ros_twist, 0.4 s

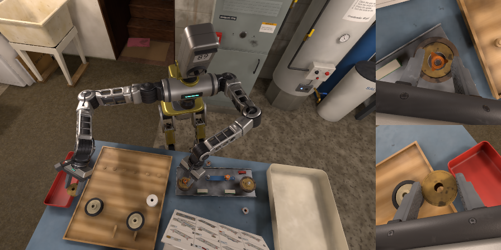R 439 -614 126, 54 -45 -71, -65 -76 0, 52. L 497 -117 83, 23 -35 -91, -84 -54 -1, 42. Base. Camera 776 -221 1014, -53 17 -83, 23 97 5

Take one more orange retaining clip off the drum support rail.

right_twist: {linear: {x: -0.007, y: -0.057, z: 0.001}, angular: {x: 0.00, y: 0.00, z: -0.15}}
right_gripper: {position: 0.042}
left_twist: {linear: {x: 0.000, y: 0.000, z: 0.000}, angular: {x: 0.00, y: 0.00, z: 0.00}}
left_gripper: {position: 0.042}
cmd_vel: {linear: {x: 0.000, y: 0.000}, angular: {z: 0.000}}
